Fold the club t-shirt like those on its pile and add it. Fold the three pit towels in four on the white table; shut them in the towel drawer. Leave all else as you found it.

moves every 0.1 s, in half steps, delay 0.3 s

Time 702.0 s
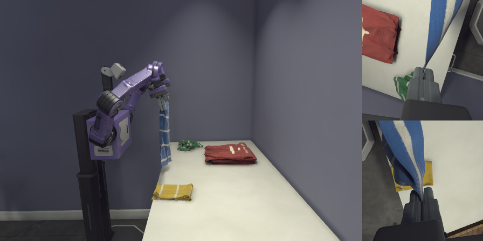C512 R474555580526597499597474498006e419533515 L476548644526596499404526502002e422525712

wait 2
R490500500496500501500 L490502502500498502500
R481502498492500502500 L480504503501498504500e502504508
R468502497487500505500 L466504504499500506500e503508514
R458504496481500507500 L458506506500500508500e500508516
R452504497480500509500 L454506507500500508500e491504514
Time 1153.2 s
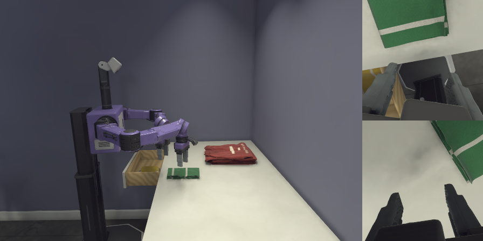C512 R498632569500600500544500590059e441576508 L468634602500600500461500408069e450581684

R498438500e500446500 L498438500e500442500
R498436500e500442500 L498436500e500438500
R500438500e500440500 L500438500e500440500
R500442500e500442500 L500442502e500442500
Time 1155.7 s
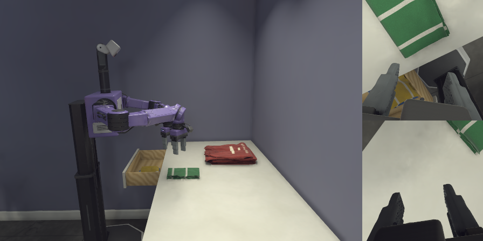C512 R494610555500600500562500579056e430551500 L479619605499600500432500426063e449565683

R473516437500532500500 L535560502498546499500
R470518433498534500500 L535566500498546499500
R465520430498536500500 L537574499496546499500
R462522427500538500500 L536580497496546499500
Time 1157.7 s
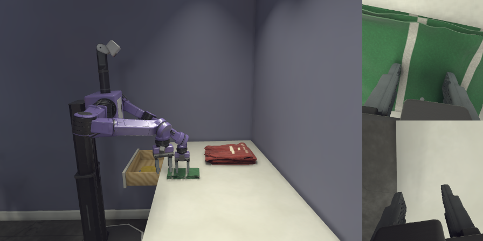C512 R476621519500600500597500524050e398551491 L497661605500600495400500502060e439583664

hold
hold
R500500500
L500500502
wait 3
L492500502
L482500504
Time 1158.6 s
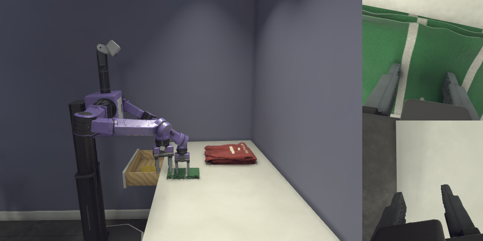C512 R476621519500600500597500524050e398551491 L497662605500600495400500502060e439583663

L470500505
L463500507
L454500507e500522551
L452502507
L452500507
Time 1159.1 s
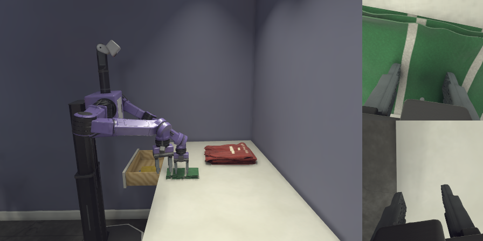C512 R476621519500600500597500524050e398551491 L496662605500600495400500502060e440584667

L454500507
L452500507
L452502507
L453502509e496514534
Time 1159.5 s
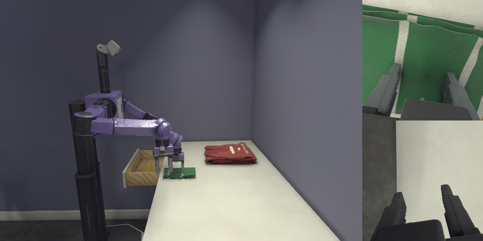C512 R476621519500600500597500524050e398551491 L489662606500600495400501502060e440587675

L455500509e493514530
L463500507
L472500505
hold
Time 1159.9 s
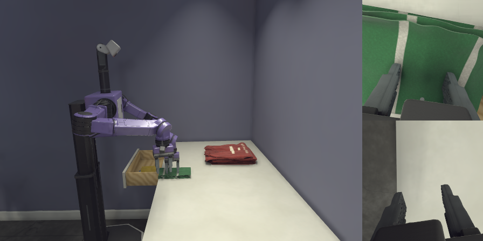C512 R476621519500600500597500524050e398551491 L480662608501600495400501502060e440589682

hold
hold
hold
hold
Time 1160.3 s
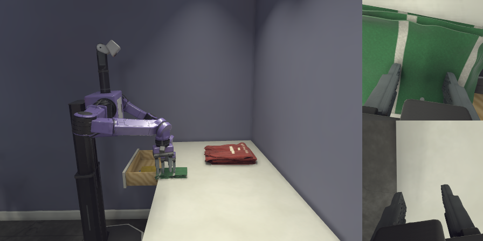C512 R476621519500600500597500524050e398551491 L475662608500600495400500502060e439590685

hold
hold
hold
hold
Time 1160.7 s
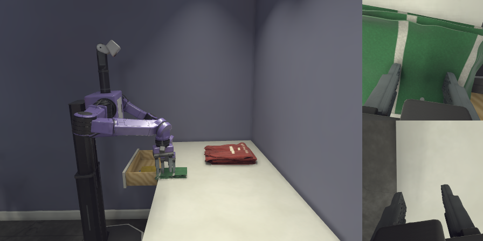C512 R476621519500600500597500524050e398551491 L475662608500600495400500502060e439590685

hold
L492500502
L486498503500500498503
L484480504503500493503
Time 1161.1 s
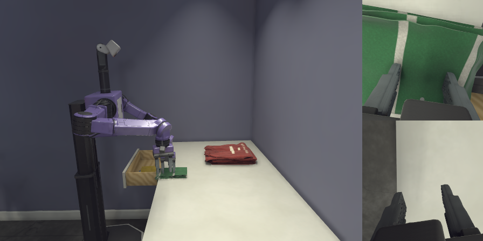C512 R476621519500600500597500524050e398551491 L475662608500600495400500502060e439590685

L486462501503500485506
L487454499504500474500e508486523
L483458498504500464509e506490523
L475462498502498458500e503494522
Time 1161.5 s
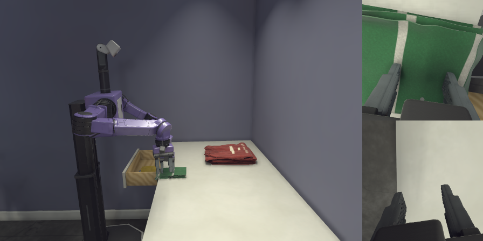C512 R476621519500600500597500524050e398551491 L473662609501600495400501502060e439590687

L464462496502498456504e502494518
L454466497502498456500e502496508
L450468496502500456503
L452476497502500456500
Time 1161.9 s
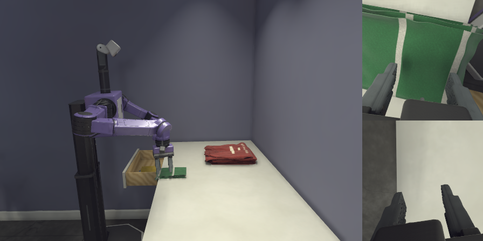C512 R476621519500600500597500524050e398551491 L470654608519598497402519502069e440588691

L456484498502500456500e495512487
L459492500502500456500e488520484
L461498499500500457505e485526481
L461502501500500455500e482530477
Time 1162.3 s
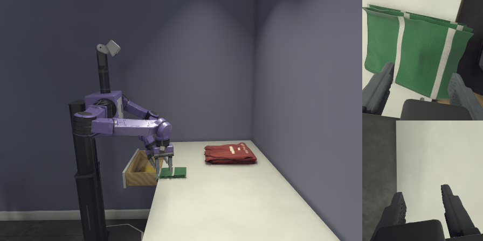C512 R476621519500600500597500524050e398552491 L463649608544590498410544502076e440587692

L463506501498500455500e478534476
L465508500500500455500
L469510499500500457504
L473516500500500457500
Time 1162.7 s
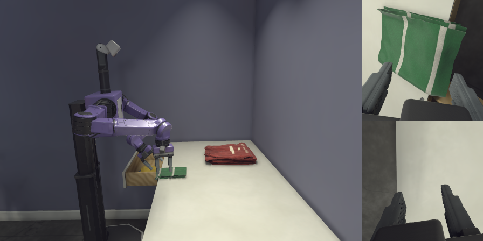C512 R476621519500600500597500524050e398551491 L457648608562578499422562502081e438591689

L480524501498500455500e473532465
L484544502498500455500e473528455
L485562499498500457500
L490564500500500465500
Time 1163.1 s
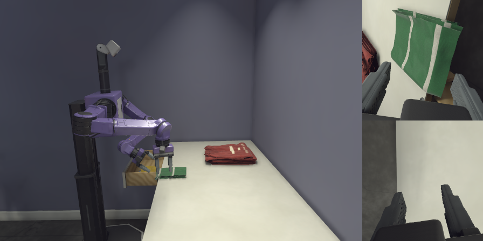C512 R476621519500600500597500524050e398551491 L451650608582557499443582501085e434597685

L494554499500500473500
L498534500
hold
hold
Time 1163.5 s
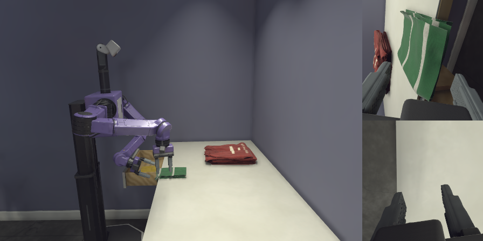C512 R476621519500600500597500524050e398551491 L449657608593538499462593500085e428602677

hold
hold
L504506501500500498500
L513512501501500494500
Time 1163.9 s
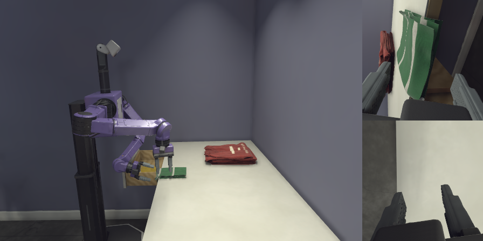C512 R476621519500600500597500524050e398551491 L448663608596529498471596500085e426604674

L527514500500500492500
L539510499500500492500
L549504499501500494500
L549502499499502494500
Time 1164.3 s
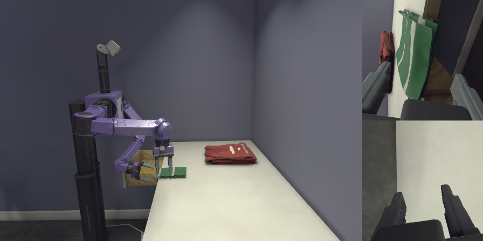C512 R476621519500600500597500524050e398551491 L449664608596528498472596500085e425605674

L543500500
L531498501500500498500
L518494500
L510488500
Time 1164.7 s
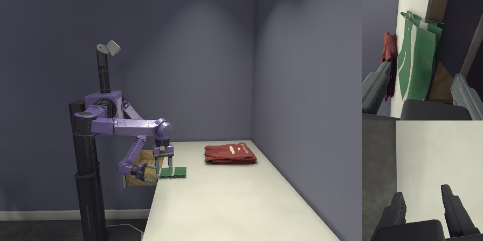C512 R476621519500600500597500524050e398551491 L457665608597523498477597500085e427602672

L506482499
L502476501500500500493
L498472500
L496470501500500498489
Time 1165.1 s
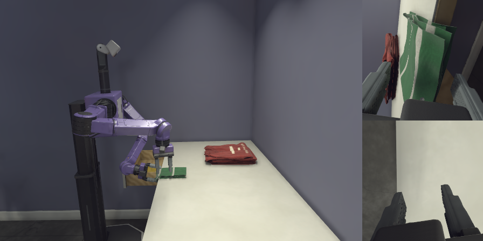C512 R476621519500600500597500524050e398551491 L460664608597523498477597500085e429601671

L494472501
L496472501500500500489
L498472500
L502472500500500500496
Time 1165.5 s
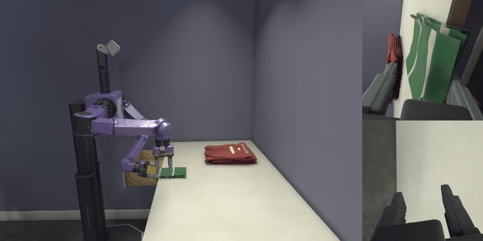C512 R476621519500600500597500524050e398551491 L460660608597523498477597500070e431599673

L502476501
L502482501
L506490501
L514496499500500500495
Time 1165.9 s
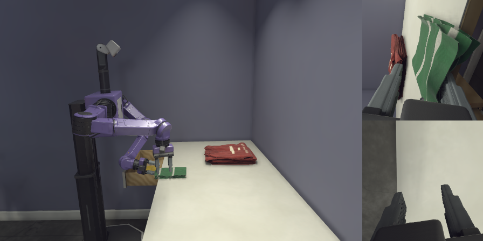C512 R476621519500600500597500524050e398551491 L460655608597523498477597500055e432598675

L520502499
L520504499
L515502501
hold
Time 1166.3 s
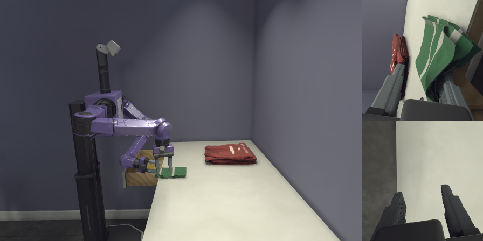C512 R476621519500600500597500524050e398551491 L461653608597523498477597500050e433597676

hold
L500500500
hold
hold
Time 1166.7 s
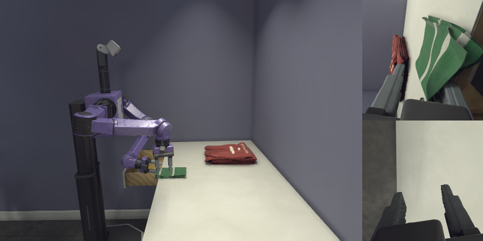C512 R476621519500600500597500524050e398551491 L464654608597523498477597500050e434596675

L498506500500500500490
L498510500500500500480
L496514501
L496514501500500500490
L496514501
L496514501500500500490
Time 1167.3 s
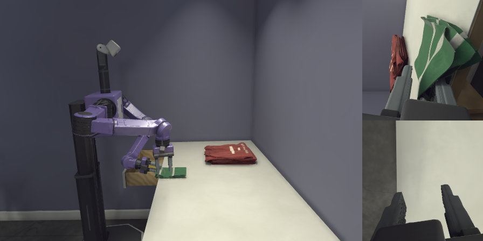C512 R476621519500600500597500524050e398551491 L463655608597523498477597500030e434596675

L496514501
L496512499
L498508499
hold
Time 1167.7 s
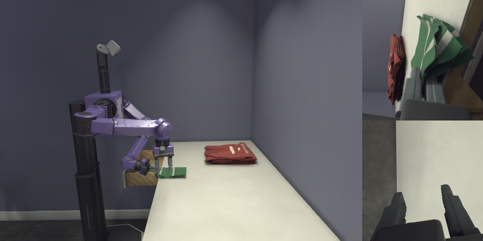C512 R476621519500600500597500524050e398551491 L463657608597523498477597500009e433597674

L500502500
L500502500500500500495
L500500502500500500495
hold
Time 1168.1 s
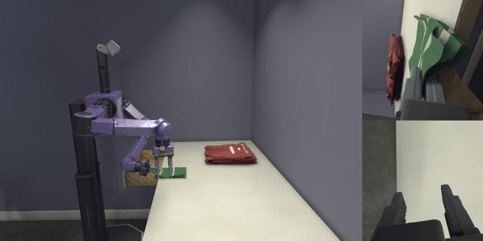C512 R476621519500600500597500524050e398551491 L462659608597523498477597500009e432597673

hold
L500500500
hold
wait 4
L500494500499500506500
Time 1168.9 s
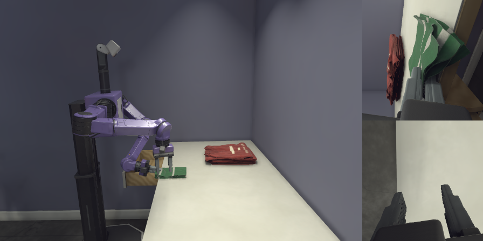C512 R476621519500600500597500524050e398551491 L463659608597523498477597500007e432597673

L502488501501500514500
L506474501502500524500
L511460502502500533500
L513450501501500539500
L515444501500500541500
L518442500500500541500
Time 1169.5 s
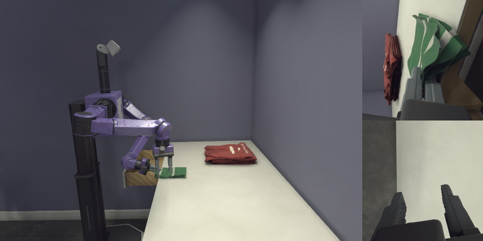C512 R476621519500600500597500524050e398551491 L463657608596529498471596501007e435595675

L522440499501500541500
L526438498501500541500
L529434499501500541500
L529430499499500539500e519446537
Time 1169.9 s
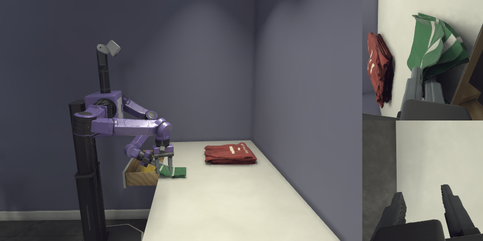C512 R476621519500600500597500524050e398551491 L465648608586550498450586501007e442585681

L529428499499500539500e515452536
L529428499499500539500e511458530
L529426499501500539500e510458524
L530422503501500539500e509456520
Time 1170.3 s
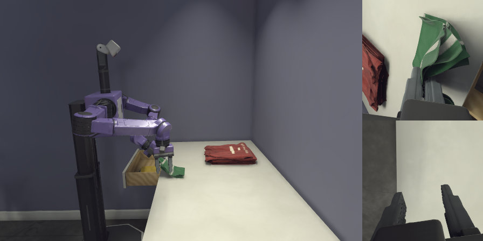C512 R476621519500600500597500524050e398551491 L470638608572569499431572501007e447574686

L526420506501500537500e508458515
L523424509501500537500e506462515
L517430512501502537500e505464511
L510444518502510533500e502476516
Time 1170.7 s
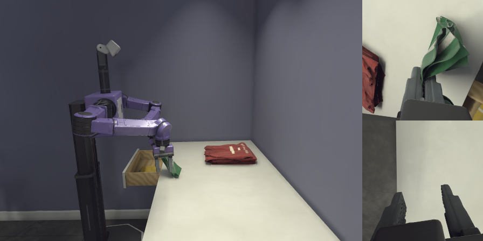C512 R476621519500600500597500524050e398551491 L475625608555583499417555501007e448567691

L501460529502518526500e497490532
L491474549502526518500
L483484568503530512500
L480488581502530508500e478506588
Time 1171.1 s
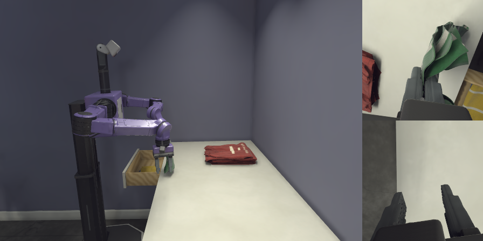C512 R476621519500600500597500524050e398551491 L478614609536593499407536503007e449561694

L478492588502528508500e470510591
L476492588501524506500e466510588
L476494588503522505500e461506587
L474496588503522505500e455506587
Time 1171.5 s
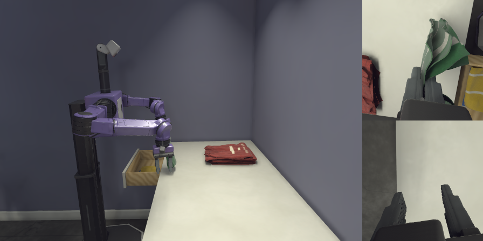C512 R476621519500600500597500524050e398551491 L476610619528596495406528518007e447561705

L474496590503522505500e450504584
L474498590501522504500e443506581
L474498588501522504500e437504583
L472498589503522505500e435500579
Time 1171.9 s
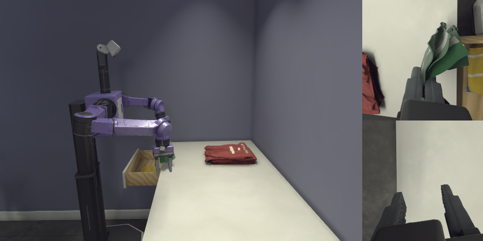C512 R476621519500600500597500524050e398552491 L472609634524597492409525532007e441562720

L472498589503524505500e431500572
L469502587503526505500e427502565
L469502587505530505500
L465506586506532507500
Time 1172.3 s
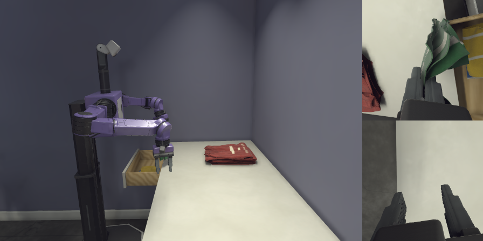C512 R476621519500600500597500524050e398552491 L468608647521597490412524542007e431563734

L465508586508532506500
L463510585507532504500
L463512585507532504500
L461512585505532505500e410488538
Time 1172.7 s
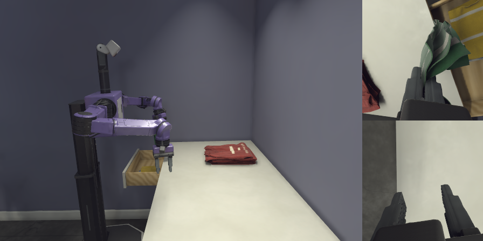C512 R476621519500600500597500524050e398551491 L463608663516598489421520558007e418563745

L460514583505532505500e407488534
L460516583505530505500
L460518583507532504500
L460518583508532506500
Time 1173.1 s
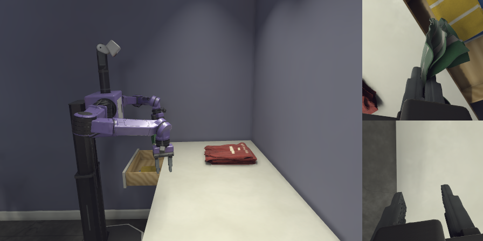C512 R476621519500600500597500524050e398551491 L456610677512599490432515572007e403560753

L460518583508534506500
L458520584508536506500
L460520583507536504500
L462520583507534504500
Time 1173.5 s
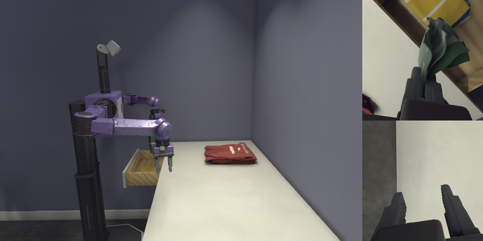C512 R476621519500600500597500524050e398551491 L451613690508599491444512582007e388557757

L465520584507530504500
L465520584509526504500
L465522584509524502500
L465522584509524502500
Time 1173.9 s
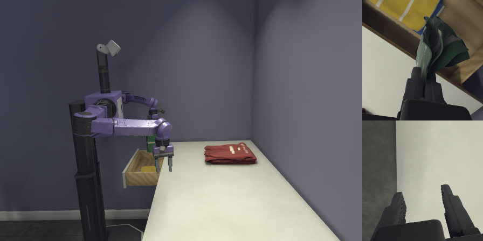C512 R476621519500600500597500524050e398551491 L443616705503600494464507593007e374551758

L465522584509524502500e443466487
L465524586509524502500e451468485
L467526584509526502500e457472485
L472532581511528502500e466484487
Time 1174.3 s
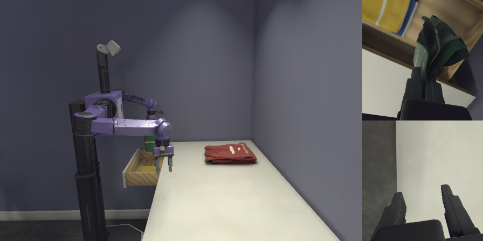C512 R476621519500600500597500524050e398551491 L437620719501600498478502597007e363547757

L479538575513530501500
L487550567511522502500
L495560557510512500500
L499558539
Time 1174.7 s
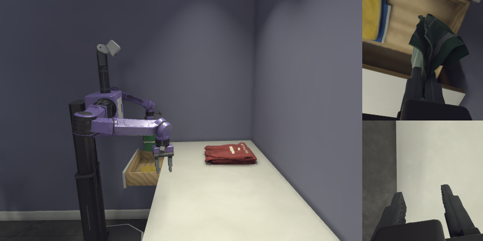C512 R476621519500600500597500524050e398551491 L432624734500600503492497600007e356542754

L499548523506502499500
L500528510
hold
hold
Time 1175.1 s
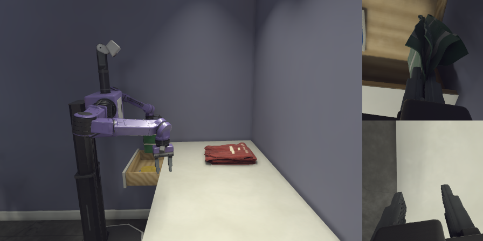C512 R476621519500600500597500524050e398552491 L430634743500600509502491600007e356543754

hold
hold
hold
hold
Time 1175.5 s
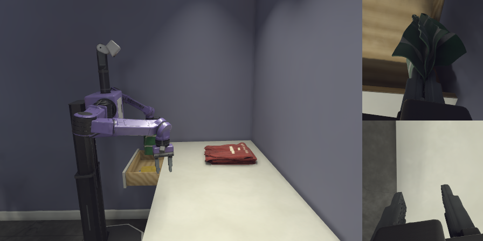C512 R476621519500600500597500524050e398552491 L430637745501599510502490599007e357544755

hold
hold
hold
hold
